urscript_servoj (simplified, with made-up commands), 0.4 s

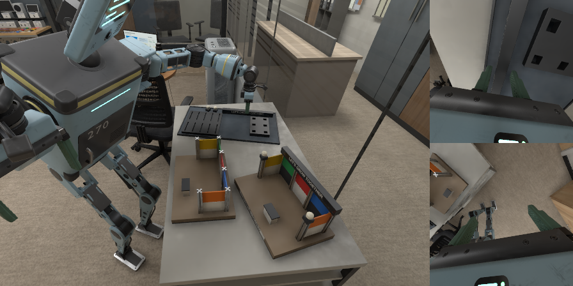R joints 159 67 -94 111 -60 116 -130, 378 -353 394, 0 1 -100, 0 -100 -1, 110. L joints 97 77 -82 72 90 -77 11, 458 629 41, 0 0 -100, 29 -96 0, 40. Torso joints 398. Base. Camera 751 -457 699, -32 70 -63, 91 42 1
right: servoj([2.7831, 1.1645, -1.6334, 1.9303, -1.0490, 2.0159, -2.2625])
right: rq_move(0)
left: servoj([1.6930, 1.3505, -1.4314, 1.2569, 1.5630, -1.3451, 0.1940])
left: rq_move(163)
set_torso([0.398])
set_base([0.000, 0.000, 0.0000])

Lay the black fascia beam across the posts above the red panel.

left: servoj([1.6759, 1.3371, -1.4329, 1.2380, 1.5618, -1.3228, 0.1878])
set_base([0.000, 0.000, -0.0001])
